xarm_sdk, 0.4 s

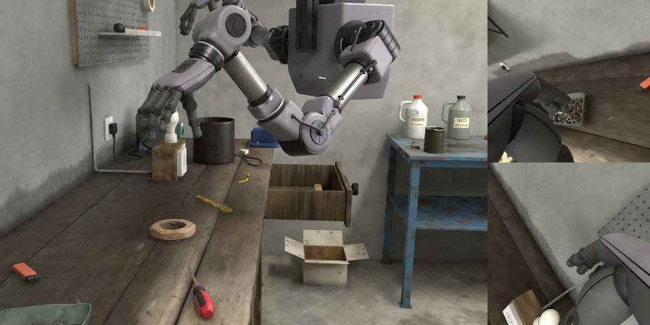R 281 -350 1361, 0 0 -100, 100 0 0, 96, tips 15 -12 123, 26 105 124, 5 106 125, -16 106 122, -40 102 103. L 638 422 1167, 7 2 -100, -96 -27 -7, 96, tips 15 12 123, 26 -106 124, 5 -106 125, -16 -106 122, -40 -102 103. Base. Camera 938 1382 1327, -41 -89 -21, -91 42 1
right.set_servo_cartesian([281.0, -350.5, 1361.4, -180.0, 0.0, 90.0])
right.set_gripper_position(850)
right.move_thumb(15.0, -12.0, 123.1)
right.move_index(25.9, 105.4, 124.4)
right.move_middle(5.0, 106.3, 125.3)
right.move_ring(-16.1, 106.2, 121.7)
right.move_little(-39.7, 102.0, 103.2)
left.set_servo_cartesian([638.3, 422.3, 1167.1, -175.9, 0.0, -74.3])
left.set_gripper_position(850)
left.move_thumb(15.1, 12.0, 123.1)
left.move_index(26.0, -105.7, 124.3)
left.move_middle(5.0, -106.4, 125.2)
left.move_ring(-16.1, -106.3, 121.7)
left.move_little(-39.7, -102.1, 103.1)
base.move(0.0, 0.0, 0.0)

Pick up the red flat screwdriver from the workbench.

right.set_servo_cartesian([280.3, -351.7, 1361.9, -180.0, 0.0, 90.0])
left.set_servo_cartesian([637.2, 420.5, 1165.8, -176.0, 0.1, -74.3])
left.move_thumb(15.0, 11.9, 123.1)
left.move_index(25.9, -105.4, 124.4)
left.move_middle(5.0, -106.2, 125.3)
left.move_little(-39.7, -102.0, 103.2)
base.move(6.6, 11.1, 0.8)
